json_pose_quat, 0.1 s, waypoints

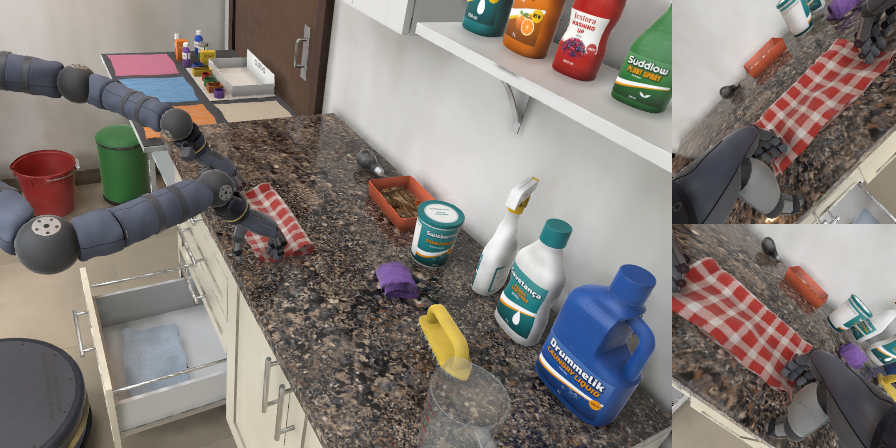R 655 -386 743, -3 -1 -100, 100 4 -3, 62, tips 15 8 125, 21 85 125, 4 86 125, -13 86 122, -27 88 110. L 656 -143 742, -3 0 -100, -98 21 3, 62, tips 15 -8 124, 21 -86 125, 4 -85 125, -13 -86 122, -27 -88 109. Base. Camera 269 -1289 1509, 45 69 -56, 87 -47 12
{"right": {"position": [0.655, -0.386, 0.743], "rotation": [0.009, -0.694, -0.720, 0.012], "gripper": 0.062, "thumb": [0.015, 0.008, 0.125], "index": [0.021, 0.085, 0.125], "middle": [0.004, 0.086, 0.125], "ring": [-0.013, 0.086, 0.122], "little": [-0.027, 0.088, 0.110]}, "left": {"position": [0.656, -0.143, 0.742], "rotation": [0.011, 0.629, -0.777, -0.009], "gripper": 0.062, "thumb": [0.015, -0.008, 0.124], "index": [0.021, -0.086, 0.125], "middle": [0.004, -0.085, 0.125], "ring": [-0.013, -0.086, 0.122], "little": [-0.027, -0.088, 0.109]}, "base": [0.000, 0.000, 0.000]}

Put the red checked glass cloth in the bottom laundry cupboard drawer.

{"right": {"position": [0.643, -0.386, 0.742], "rotation": [0.006, -0.693, -0.720, 0.009], "index": [0.021, 0.086, 0.125], "ring": [-0.012, 0.085, 0.121]}, "left": {"position": [0.644, -0.143, 0.742], "rotation": [0.005, 0.629, -0.777, -0.008], "gripper": 0.063, "thumb": [0.015, -0.007, 0.124], "index": [0.021, -0.085, 0.125], "ring": [-0.013, -0.086, 0.121], "little": [-0.028, -0.088, 0.109]}, "base": [0.000, 0.000, -0.001]}
